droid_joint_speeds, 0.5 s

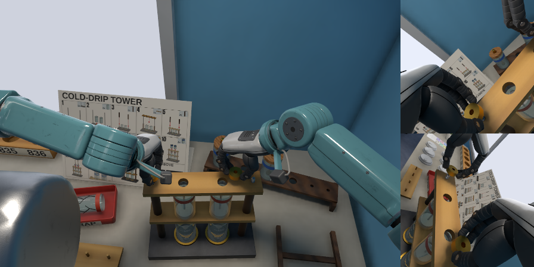R joints 124 70 -109 113 116 -59 -25, 437 -252 325, 0 0 -100, 45 89 0, 22, tips 15 28 124, 24 65 125, 7 65 124. L joints 110 3 -88 108 68 -96 102, 408 -68 326, -1 0 -100, -100 4 1, 24, tips 15 -27 125, 24 -65 126, 7 -66 125. Torso joints 331. Base. Camera 15 -220 894, 68 8 -73, 12 -99 1

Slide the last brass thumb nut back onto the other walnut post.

[-0.03, 0.00, -0.02, -0.33, 0.33, -0.28, -0.72, 0.93, 0.000, 0.000, 0.000, 0.000, 0.000, 0.000, 0.000, 0.000, 0.000, 0.00, 0.00, 0.00, 0.00, 0.00, 0.00, 0.00, 0.92, 0.000, 0.000, 0.000, 0.000, 0.000, 0.000, 0.000, 0.000, 0.000, 0.001, 0.000, 0.000, 0.000]
